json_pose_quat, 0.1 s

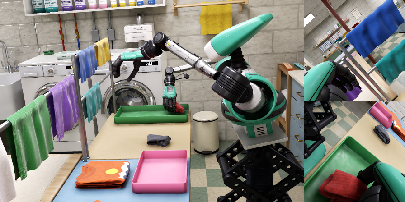R 365 -383 33, -1 -2 -100, 5 100 -2, 12, tips 15 32 125, 21 60 125, 4 58 125, -13 54 122, -28 55 109. L 556 175 371, 41 -10 -91, -88 22 -42, 32, tips 15 -23 124, 21 -70 125, 4 -71 126, -12 -71 122, -27 -74 109. Base. Camera 369 1550 675, 6 -96 -29, -100 -4 -8
{"right": {"position": [0.365, -0.383, 0.033], "rotation": [0.003, -0.026, -1.000, 0.012], "gripper": 0.012, "thumb": [0.015, 0.032, 0.125], "index": [0.021, 0.060, 0.125], "middle": [0.004, 0.058, 0.125], "ring": [-0.013, 0.054, 0.122], "little": [-0.028, 0.055, 0.109]}, "left": {"position": [0.556, 0.175, 0.371], "rotation": [0.133, -0.600, 0.770, -0.168], "gripper": 0.032, "thumb": [0.015, -0.023, 0.124], "index": [0.021, -0.070, 0.125], "middle": [0.004, -0.071, 0.126], "ring": [-0.012, -0.071, 0.122], "little": [-0.027, -0.074, 0.109]}, "base": [0.000, 0.000, 0.000]}

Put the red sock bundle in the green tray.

{"right": {"position": [0.364, -0.384, 0.024], "rotation": [0.002, -0.026, -1.000, 0.018], "gripper": 0.011, "thumb": [0.015, 0.033, 0.124], "index": [0.021, 0.059, 0.125], "little": [-0.027, 0.056, 0.109]}, "left": {"position": [0.556, 0.175, 0.370], "gripper": 0.033, "index": [0.021, -0.070, 0.126], "middle": [0.004, -0.070, 0.125]}}
